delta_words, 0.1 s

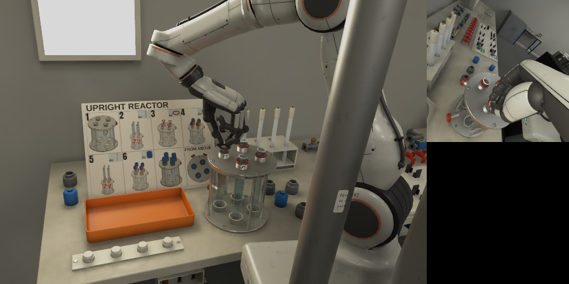R 58 401 883, 10 100 1, 100 -10 2, 2, tips 21 54 177, 34 78 178, 9 77 177, -14 57 94, -30 55 85. Base. Camera 642, 3 42 91, 100 -7 0

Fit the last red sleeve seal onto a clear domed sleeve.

R up 4 tipaway 0 open 2t500500500i500501499m500503502r500500500l500500500
